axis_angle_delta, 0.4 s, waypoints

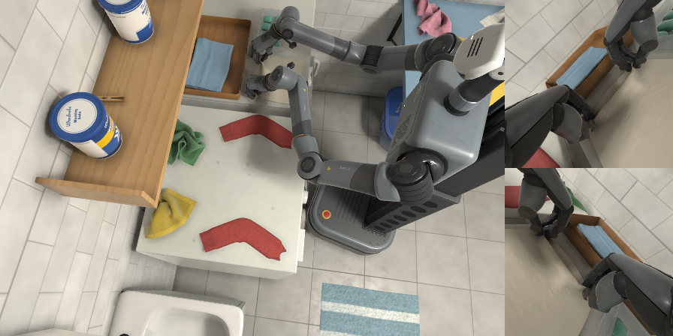R 687 -238 869, 1 0 -100, 82 57 1, 0, tips 18 45 120, 25 60 124, 6 58 123, -13 56 121. L 642 -83 870, 1 0 -100, -100 5 -1, 0, tips 18 -45 120, 25 -60 124, 6 -58 124, -13 -55 121. Base. Camera 362 627 2095, 13 -31 -94, -92 -39 0

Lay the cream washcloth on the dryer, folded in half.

right position: 0.0 -0.1 0.3; rotation: -0.50 0.86 0.04 0.2; thumb: 0.2 1.9 -0.9; index: -0.1 -1.7 -0.6; middle: 0.0 -0.8 -0.3; ring: 0.0 -0.1 0.0
left position: 0.0 0.0 0.3; rotation: 0.29 -0.85 0.44 0.7; thumb: 0.2 -1.9 -0.9; index: -0.1 1.7 -0.6; middle: 0.0 0.9 -0.4; ring: 0.0 0.2 0.0
base: 0.0 0.0 0.0
